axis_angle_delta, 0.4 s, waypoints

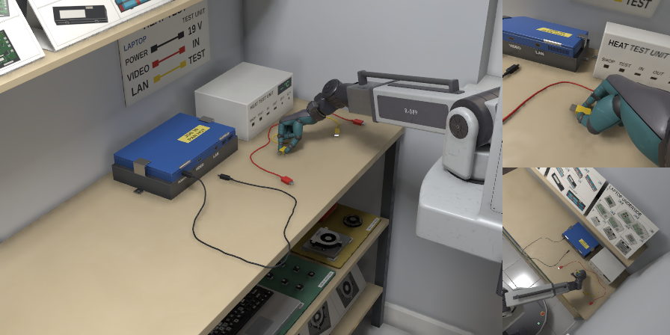R 665 -153 14, 5 46 -89, 99 -11 0, 0, tips 16 37 121, 16 61 122, 7 33 70, -8 28 64, -17 31 56. Base. Camera -300 1497 1074, 47 -72 -51, -84 -54 -2

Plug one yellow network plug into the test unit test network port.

position: 0.0 0.0 0.3; thumb: -0.1 0.0 0.0; index: 0.0 0.1 0.0; middle: 0.0 0.0 0.0; ring: -0.1 0.0 0.0; little: 0.1 0.0 0.1
